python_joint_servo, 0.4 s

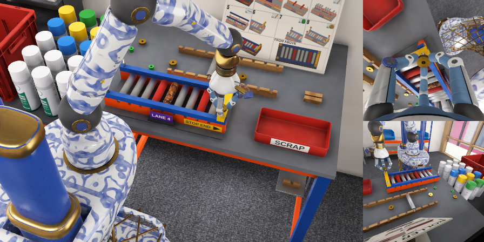R joints 56 23 13 111 -7 46 -165, 351 -302 122, -1 0 -100, -58 82 1, 24, tips 0 -20 146, 18 10 146, -17 11 146. Torso joints 538. Base. Camera -529 -518 1077, 61 25 -75, 36 -93 -1
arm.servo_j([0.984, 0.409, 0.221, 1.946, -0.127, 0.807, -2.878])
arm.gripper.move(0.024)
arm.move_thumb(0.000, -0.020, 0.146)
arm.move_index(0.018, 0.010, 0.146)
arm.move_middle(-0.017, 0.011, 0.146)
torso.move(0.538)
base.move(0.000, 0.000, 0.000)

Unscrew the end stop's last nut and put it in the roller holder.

arm.servo_j([0.848, 0.409, 0.202, 1.895, -0.110, 0.855, -2.576])
arm.gripper.move(0.009)
arm.move_thumb(0.000, -0.013, 0.143)
arm.move_index(0.007, 0.004, 0.140)
arm.move_middle(-0.007, 0.006, 0.141)
